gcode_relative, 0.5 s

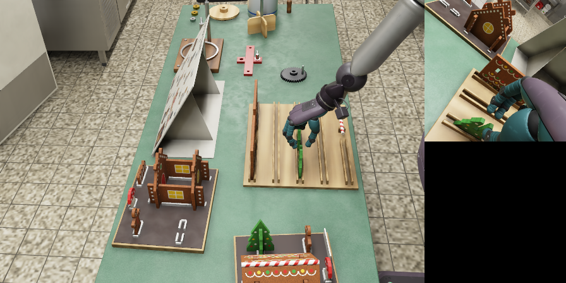R 436 -138 116, 0 0 -100, 100 -1 0, 21, tips 15 29 125, 24 65 125, 6 65 126, -10 40 66, -21 39 59. Base. Camera 521 968 1058, 11 -76 -64, -99 -10 -6

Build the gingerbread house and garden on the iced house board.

G91 G1 X0.0 Y-0.4 Z-20.9 A0.0 B0.0 C0.0 S2.0
M100 (thumb) 0.1 6.8 0.1
M100 (index) 0.0 -7.6 0.1
M100 (middle) 0.0 -8.5 0.2
